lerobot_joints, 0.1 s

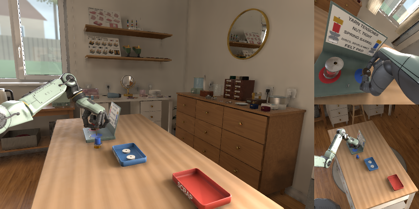R joints -70 32 81 -35 -98 61, 399 560 52, 0 0 -100, 100 -1 0, 13, tips 23 33 129, 24 78 130, 8 53 76, -13 51 68. Torso joints 591. Base. Camera 698 -331 345, 0 98 -18, 100 0 2
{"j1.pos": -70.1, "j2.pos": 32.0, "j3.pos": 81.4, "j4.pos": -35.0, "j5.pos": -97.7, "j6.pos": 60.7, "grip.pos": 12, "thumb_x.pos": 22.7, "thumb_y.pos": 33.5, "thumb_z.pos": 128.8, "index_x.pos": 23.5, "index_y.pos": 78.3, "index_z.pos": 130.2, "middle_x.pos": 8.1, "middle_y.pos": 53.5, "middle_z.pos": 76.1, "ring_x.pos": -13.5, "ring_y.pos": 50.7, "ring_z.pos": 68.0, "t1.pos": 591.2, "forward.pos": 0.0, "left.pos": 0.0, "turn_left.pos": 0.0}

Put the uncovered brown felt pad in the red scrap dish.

{"j1.pos": -70.1, "j2.pos": 32.7, "j3.pos": 82.5, "j4.pos": -35.2, "j5.pos": -99.4, "j6.pos": 59.5, "grip.pos": 0, "thumb_x.pos": 22.7, "thumb_y.pos": 38.5, "thumb_z.pos": 127.2, "index_x.pos": 24.2, "index_y.pos": 73.3, "index_z.pos": 128.6, "middle_x.pos": 8.1, "middle_y.pos": 53.5, "middle_z.pos": 76.0, "ring_x.pos": -13.5, "ring_y.pos": 51.4, "ring_z.pos": 67.3, "t1.pos": 591.2, "forward.pos": 0.0, "left.pos": 0.0, "turn_left.pos": 0.0}
